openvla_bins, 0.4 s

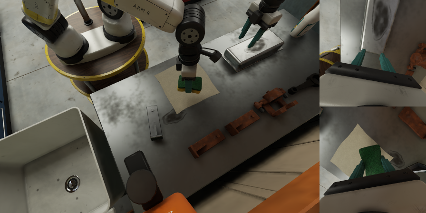R 122 -96 608, 16 42 89, -14 90 -41, 55. L 393 -300 659, 2 40 92, 46 81 -37, 52. Camera 629, -3 -40 -92

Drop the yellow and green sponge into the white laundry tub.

59 158 117 127 114 110 125 87 154 132 128 128 128 120
